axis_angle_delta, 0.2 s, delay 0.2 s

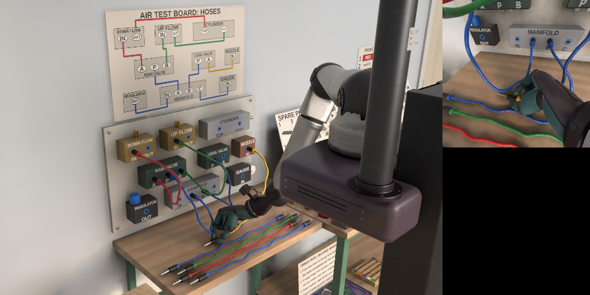R 505 17 864, 5 61 -79, 100 -7 0, 3, tips 16 33 124, 16 58 126, 7 44 64, -9 41 57, -21 41 52. Base. Camera -405 790 1604, 71 -61 -35, -66 -75 0

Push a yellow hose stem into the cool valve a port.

position: -1.2 -0.2 0.9; rotation: 0.86 0.31 0.41 0.1; gripper: 0.0; thumb: 0.0 0.9 -0.3; index: 0.1 -0.9 -0.3; middle: 0.0 0.1 -0.1; ring: -0.1 0.3 -0.1; little: 0.0 0.1 0.0
base: 0.0 0.0 0.0
